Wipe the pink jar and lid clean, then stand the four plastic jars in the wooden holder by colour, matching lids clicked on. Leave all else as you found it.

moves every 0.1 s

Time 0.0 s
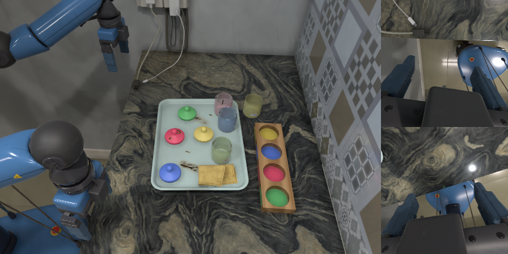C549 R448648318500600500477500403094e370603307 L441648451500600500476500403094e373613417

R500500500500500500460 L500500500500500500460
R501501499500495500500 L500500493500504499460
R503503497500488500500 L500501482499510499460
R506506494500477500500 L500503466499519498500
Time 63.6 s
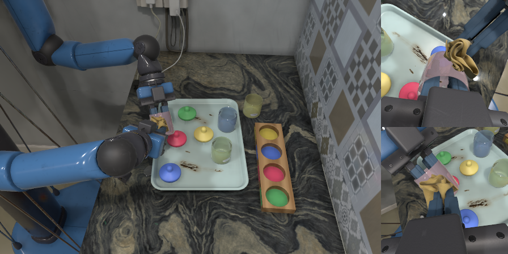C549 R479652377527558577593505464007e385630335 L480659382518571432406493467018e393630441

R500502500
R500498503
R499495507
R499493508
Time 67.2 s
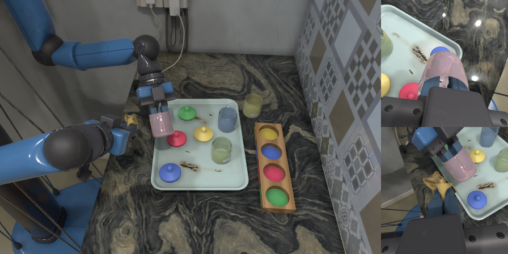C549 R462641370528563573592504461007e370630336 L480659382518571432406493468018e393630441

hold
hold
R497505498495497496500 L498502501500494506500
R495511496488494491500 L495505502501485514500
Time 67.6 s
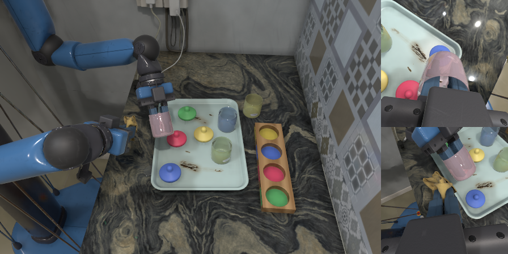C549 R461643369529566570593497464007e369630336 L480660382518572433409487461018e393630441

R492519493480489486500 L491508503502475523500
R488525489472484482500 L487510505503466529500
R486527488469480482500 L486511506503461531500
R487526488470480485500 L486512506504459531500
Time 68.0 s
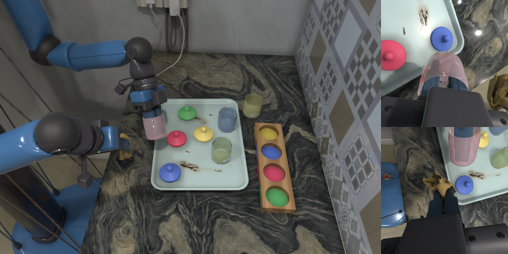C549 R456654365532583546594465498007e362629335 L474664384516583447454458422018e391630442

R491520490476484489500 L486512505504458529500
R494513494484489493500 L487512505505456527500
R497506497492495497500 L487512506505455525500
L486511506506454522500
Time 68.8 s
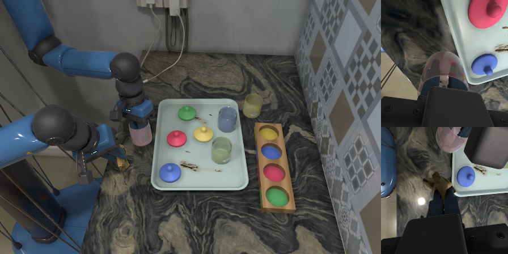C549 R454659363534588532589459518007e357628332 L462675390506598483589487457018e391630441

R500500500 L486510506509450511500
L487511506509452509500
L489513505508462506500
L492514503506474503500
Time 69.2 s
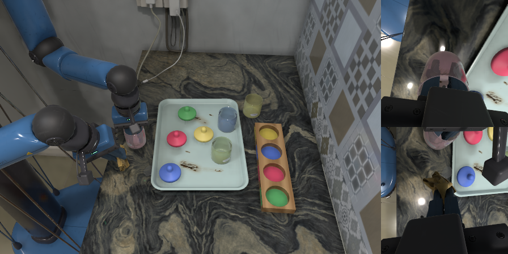C549 R454659363534588532589459518007e357628332 L457681392501600499598499519018e392630440

L496516502503487502500
L499518501501496501500
R500500500500499500500 L500514500
L500509500
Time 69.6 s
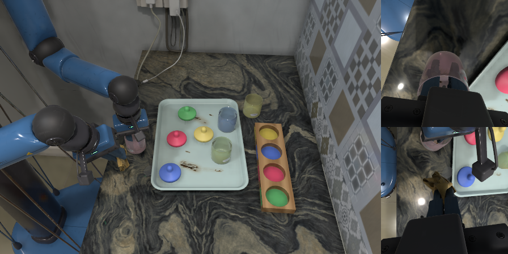C549 R454659363534588533589459519007e357628332 L456687393500600501597500526018e392630440

L500504500
hold
L500500500
hold
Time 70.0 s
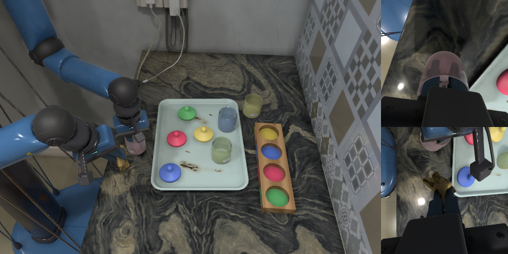C549 R454659363534588533589459519007e358628332 L456688393500600501597500526018e392630440

hold
L500499500499500500491
L500499500499500500491
L500500500500500500491
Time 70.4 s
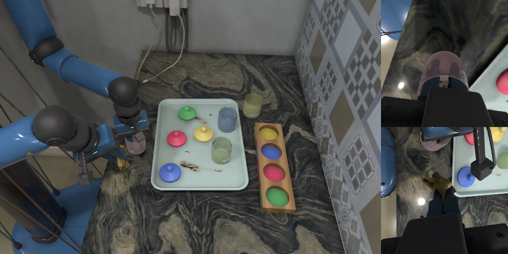C549 R454659363534588533589459519007e358628332 L456688393500600500597500526018e392630440

hold
hold
L500499500500500500492
hold
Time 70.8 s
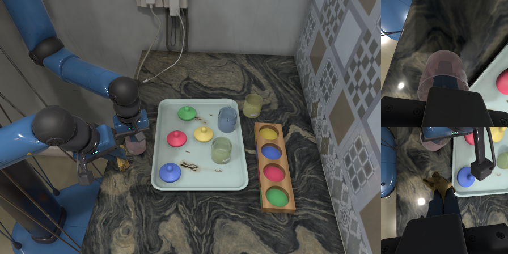C549 R454659363534588533589459519007e358628332 L456688393500600500597500526000e392630440

hold
hold
hold
L500498500
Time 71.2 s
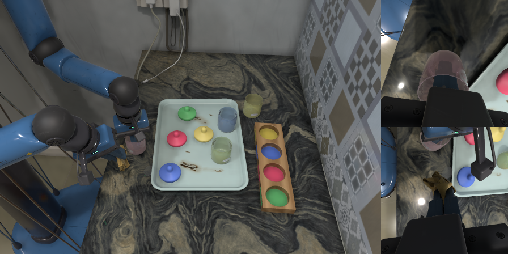C549 R454659363534588533589459519007e358628332 L456688393500600500597500526000e392630440

L500494500
L500486500
L499478500
L499475500
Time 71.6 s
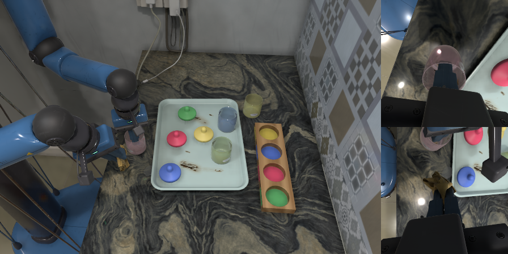C549 R454659363534588533589459519007e358628332 L456680393500600500597500526000e392630440

L500474500
L500477500
L500484500
L500492500
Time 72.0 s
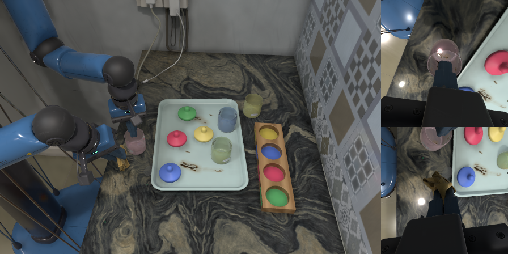C549 R454659363534588533589459519007e358628332 L456672393500600500597500526000e393630439

L500497500
hold
L500500500
hold
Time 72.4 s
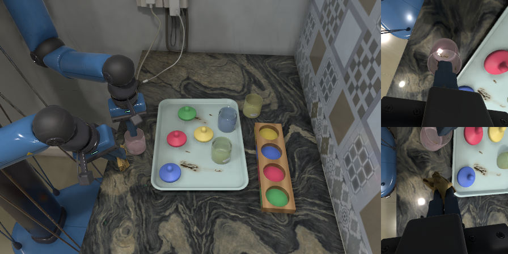C549 R454659363534588533589459519007e358628332 L456672393500600500597500526000e393630439

L499499502497500499540
L498497505493500497540
R501501504498500502500 L497496509485500496540
R503502512494500505500 L496495514476500494540
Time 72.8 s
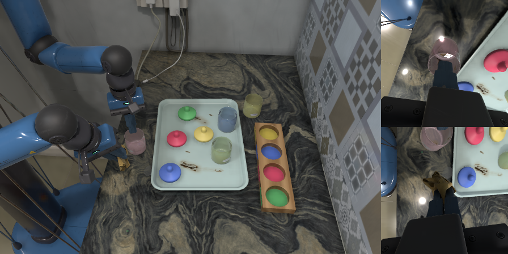C549 R454659364532590531590462520007e359628332 L455670395504598482597501526006e387630443

R507504524488500511500 L495497517470500491540
R511507536482500517500 L495502515467500490540
R512506537481500518500 L497506512467500490540
R509503528486501514500 L499507509467500491538
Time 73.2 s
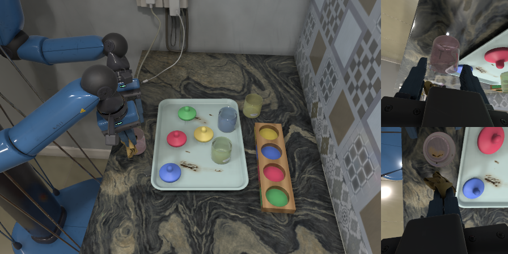C549 R459662378509599507596489525007e384630338 L453671402516576438597501525064e366627446

R505501515492500508500 L499508505467500491500
L499508501467499490500
R499499500500500500500 L499508497470499490500
L501508494474500491500
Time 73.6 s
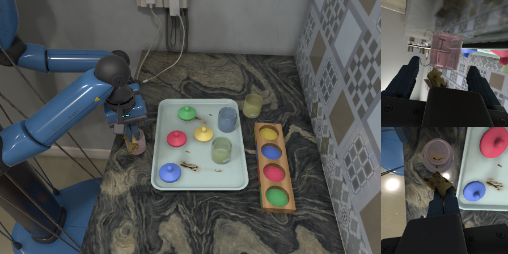C549 R459662380505600502597495525007e391629342 L453675402524536410597500526080e365627437

L502508493482500494500
L503507493492500498500
L503504494
hold
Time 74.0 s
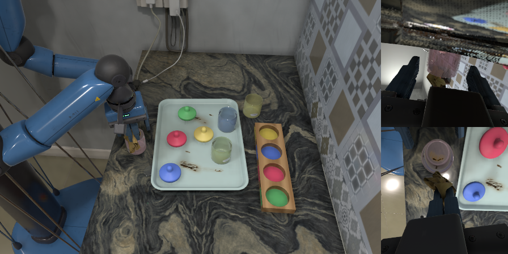C549 R460662381505600503597495526007e391629342 L455678399525524406597500526080e370628438

hold
hold
hold
L500500500
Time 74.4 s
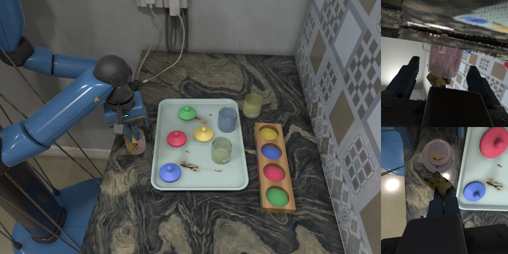C549 R459662380505600503597494526007e391629342 L454678399525524406597500526080e370628438

hold
R500500502 L501501498
R498500505 L501501494
R497500510 L503502488
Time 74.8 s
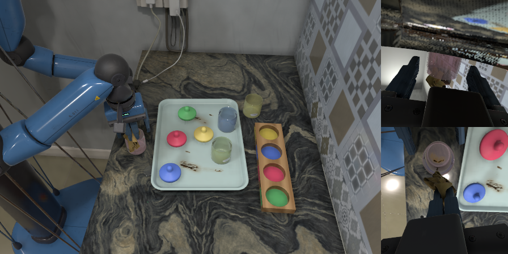C549 R459662382505600503597495526007e391629342 L455678397525524406597500526080e370628439

R495499515 L504504482
R494499519 L505505482
R494500520 L504503487
R495500517501500501500 L503502493
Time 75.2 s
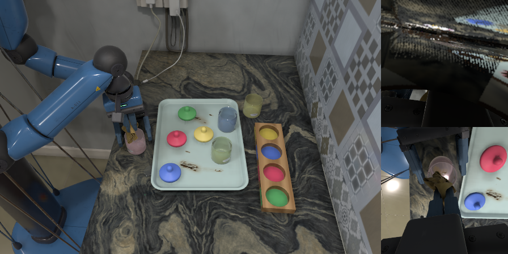C549 R457662390505600503597495526007e392629345 L457680390525524406597500526080e371629442

R497500512
R498499506
R499499502
hold
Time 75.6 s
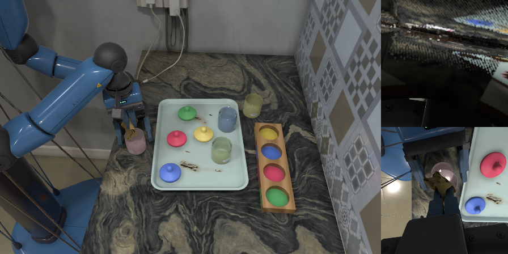C549 R456662393504600503597495525007e393629346 L457680390525524406597500526080e371629442

R500500500
hold
L500500500500500500460
L499500500500500500460
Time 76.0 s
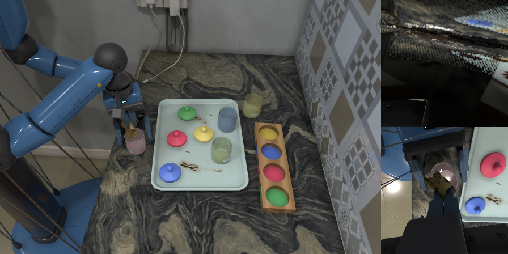C549 R456662393504600503597495525007e393629346 L457680390525524406597500526080e371629442

L499499499500500500460
L500499499
L500500500500500500460
L500500501500500500460
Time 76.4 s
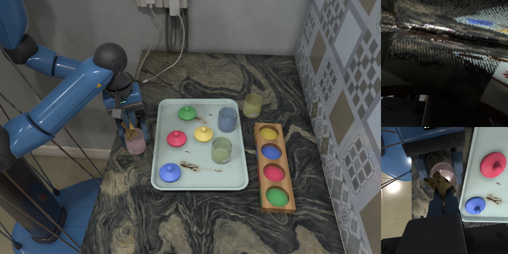C549 R456662393504600503597495525007e393629346 L457680390525524406597500526058e371629442

L500500500500500500490
L500500500500500500490
L500500500500500500490
hold
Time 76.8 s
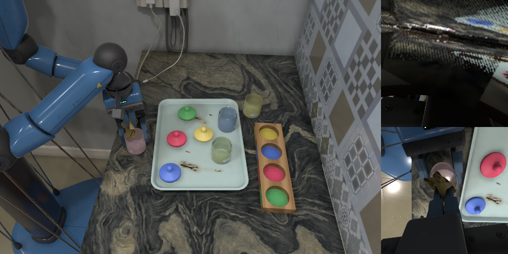C549 R456662393504600503597495525007e393629346 L457680390525524406597500526058e371629442

hold
hold
hold
R499506504498500502500
